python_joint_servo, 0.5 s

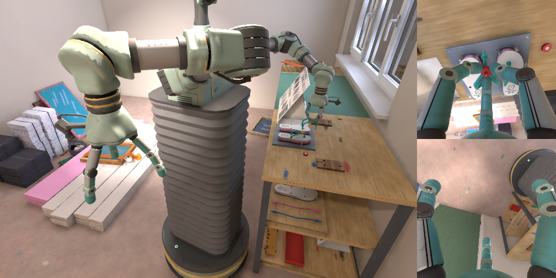R joints 112 21 72 112 31 111 -83, 164 -588 391, 0 0 -100, 0 100 0, 142, tips 0 -82 147, 71 41 147, -71 41 147. L joints 99 64 -125 97 -110 73 -48, 454 429 124, 0 0 -100, 52 -86 0, 14, tips 0 14 146, 13 -8 146, -14 -8 147. Torso joints 434. Base. Camera 524 -843 709, -43 74 -52, 87 48 -3
right.servo_j([1.956, 0.375, 1.252, 1.946, 0.546, 1.942, -1.443])
right.gripper.move(0.142)
right.move_thumb(0.000, -0.082, 0.147)
right.move_index(0.071, 0.041, 0.147)
right.move_middle(-0.071, 0.041, 0.147)
left.servo_j([1.724, 1.116, -2.180, 1.691, -1.915, 1.282, -0.833])
left.gripper.move(0.014)
left.move_thumb(0.000, 0.014, 0.146)
left.move_index(0.013, -0.008, 0.146)
left.move_middle(-0.014, -0.008, 0.147)
torso.move(0.434)
base.move(0.000, 0.000, 0.000)

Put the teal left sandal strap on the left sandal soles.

right.servo_j([1.952, 0.373, 1.254, 1.945, 0.547, 1.944, -1.440])
left.servo_j([1.706, 1.303, -2.173, 1.807, -2.012, 1.298, -0.880])
left.gripper.move(0.000)
left.move_thumb(0.000, 0.003, 0.140)
left.move_index(0.001, 0.002, 0.138)
left.move_middle(0.000, -0.001, 0.139)
